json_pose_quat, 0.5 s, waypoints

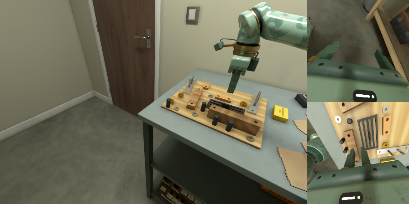R 587 -405 991, -1 -1 -100, 65 -76 0, 18. L -113 358 383, -86 -8 -51, -27 91 31, 110. Base. Head -14 34. Camera 225 -20 1233, 80 -20 -56, -25 -97 0
{"right": {"position": [0.587, -0.405, 0.991], "rotation": [0.003, 0.938, 0.347, -0.005], "gripper": 0.018}, "left": {"position": [-0.113, 0.358, 0.383], "rotation": [0.491, 0.198, -0.846, -0.067], "gripper": 0.110}, "base": [0.000, 0.000, 0.000], "head": [-0.248, 0.599]}

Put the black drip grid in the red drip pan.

{"right": {"position": [0.587, -0.407, 0.990], "rotation": [0.002, 0.938, 0.347, -0.004]}, "left": {"position": [-0.113, 0.357, 0.383], "rotation": [0.491, 0.198, -0.846, -0.068]}, "base": [0.001, 0.005, 0.010]}
